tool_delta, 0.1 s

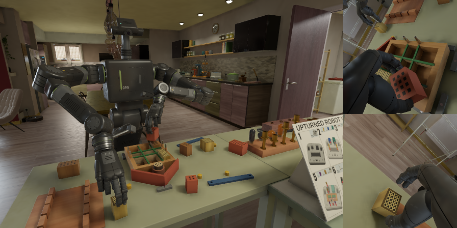R -171 383 487, 0 100 0, 50 0 -86, 66, tips 15 6 125, 24 87 126, 6 87 126, -10 40 66, -21 40 59. L -103 327 914, 0 100 0, 29 0 96, 56, tips 15 -11 124, 24 -82 125, 7 -82 125, -10 -42 56, -22 -42 51. Base. Camera 462, 0 26 97, 100 1 0

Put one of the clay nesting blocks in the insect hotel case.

R499500500500500500499t500500500i500500500m500500500l499500500 L534457508500500459485t501486499i499507500m500506499r500500500l500500500 B500500500
